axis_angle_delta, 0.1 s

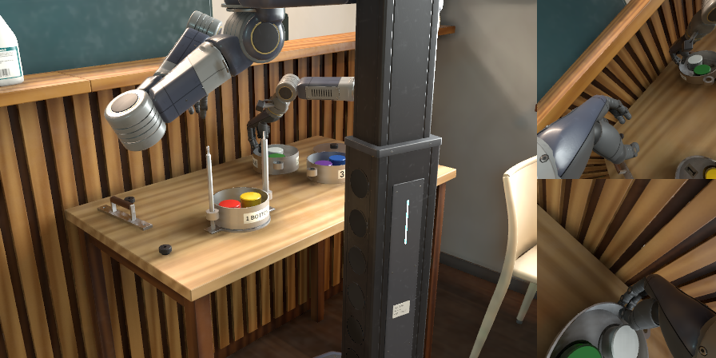R 578 -33 50, 0 -1 -100, 92 39 0, 0, tips 15 42 124, 25 53 125, 5 53 125, -10 40 58, -21 40 53. L 335 251 259, 0 0 -100, -100 0 0, 44, tips 15 -17 124, 24 -76 125, 6 -76 125, -10 -40 66, -22 -39 59. Base. Camera -992 727 579, 84 -42 -34, -46 -89 -2

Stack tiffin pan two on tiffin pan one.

right position: -1.6 2.5 0.0; rotation: 0.01 0.02 1.00 16.5; thumb: 0.5 3.7 -2.2; index: -0.7 -2.0 -1.0; middle: 0.0 -1.7 -1.1; ring: 0.0 0.0 0.0; little: 0.0 0.1 -0.2
left position: 0.0 0.0 0.0; gripper: 4.4; thumb: 0.0 0.0 0.0; index: 0.0 0.0 0.0; ring: 0.0 0.0 0.0; little: 0.0 0.0 0.0
base: 0.0 0.0 0.0
